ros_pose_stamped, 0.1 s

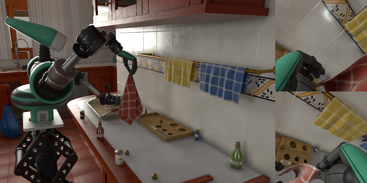R 451 -137 389, 5 -2 -100, 94 -35 5, 0, tips 13 50 123, 23 53 126, 3 53 126, -12 47 121, -28 49 109. L 489 -93 196, 17 -98 -8, -99 -16 -2, 38, tips 15 -20 124, 21 -73 125, 4 -73 125, -13 -74 122, -28 -75 109. Base. Camera -86 -1313 591, 43 87 -23, 90 -45 -1
right_pose: {position: {x: 0.4506, y: -0.1374, z: 0.3890}, orientation: {x: 0.821, y: 0.570, z: 0.014, w: 0.023}}
right_gripper: {position: 0.0000}
right_thumb: {thumb_x: 0.0133, thumb_y: 0.0499, thumb_z: 0.1227}
right_index: {index_x: 0.0227, index_y: 0.0529, index_z: 0.1264}
right_middle: {middle_x: 0.0032, middle_y: 0.0531, middle_z: 0.1264}
right_ring: {ring_x: -0.0124, ring_y: 0.0469, ring_z: 0.1212}
right_little: {little_x: -0.0279, little_y: 0.0492, little_z: 0.1087}
left_pose: {position: {x: 0.4888, y: -0.0927, z: 0.1961}, orientation: {x: 0.557, y: -0.480, z: 0.522, w: 0.434}}
left_gripper: {position: 0.0378}
left_thumb: {thumb_x: 0.0148, thumb_y: -0.0203, thumb_z: 0.1245}
left_index: {index_x: 0.0207, index_y: -0.0731, index_z: 0.1249}
left_middle: {middle_x: 0.0041, middle_y: -0.0732, middle_z: 0.1251}
left_ring: {ring_x: -0.0126, ring_y: -0.0737, ring_z: 0.1219}
left_little: {little_x: -0.0278, little_y: -0.0752, little_z: 0.1090}
base: {forward: 0.0000, left: 0.0000, turn_left: 0.000}

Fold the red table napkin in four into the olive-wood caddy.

right_thumb: {thumb_x: 0.0208, thumb_y: 0.0831, thumb_z: 0.1022}
right_index: {index_x: 0.0183, index_y: 0.0282, index_z: 0.1143}
right_middle: {middle_x: 0.0049, middle_y: 0.0397, middle_z: 0.1192}
right_ring: {ring_x: -0.0123, ring_y: 0.0472, ring_z: 0.1216}
right_little: {little_x: -0.0278, little_y: 0.0491, little_z: 0.1087}
left_pose: {position: {x: 0.4886, y: -0.0928, z: 0.1960}, orientation: {x: 0.557, y: -0.480, z: 0.521, w: 0.434}}
left_thumb: {thumb_x: 0.0147, thumb_y: -0.0206, thumb_z: 0.1244}
left_index: {index_x: 0.0207, index_y: -0.0732, index_z: 0.1249}
left_middle: {middle_x: 0.0041, middle_y: -0.0733, middle_z: 0.1251}
left_ring: {ring_x: -0.0126, ring_y: -0.0736, ring_z: 0.1219}
left_little: {little_x: -0.0277, little_y: -0.0760, little_z: 0.1090}
base: {forward: 0.0000, left: -0.0001, turn_left: 0.000}
